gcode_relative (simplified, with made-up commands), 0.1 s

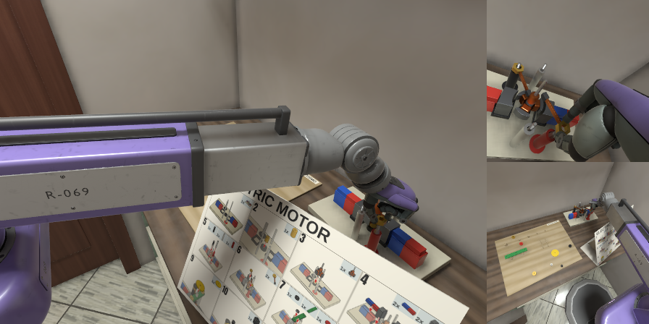R 746 -191 133, 3 3 -100, 90 -43 2, 0, tips 15 33 122, 16 62 122, 7 33 70, -8 28 65, -16 31 56. Base. Camera 282 -422 584, 41 72 -57, 86 -51 -3

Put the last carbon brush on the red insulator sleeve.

G91 G1 X0.1 Y-0.2 Z-0.7
